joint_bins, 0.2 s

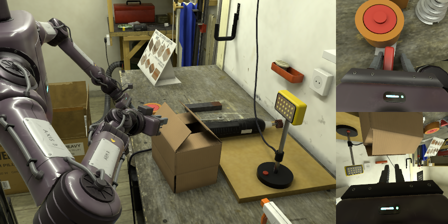R joints 55 68 -94 140 16 -38 61, 448 -53 304, 77 53 -37, -56 83 2, 15. L joints 63 71 -120 69 4 20 -100, 497 491 16, 55 -28 -78, -44 -90 1, 50. Torso joints 930. Base. Camera 191 -799 765, 31 82 -48, 94 -34 1

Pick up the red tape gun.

128 128 128 128 128 128 128 35 128 128 128 128 128 128 128 24 128 128 128 128
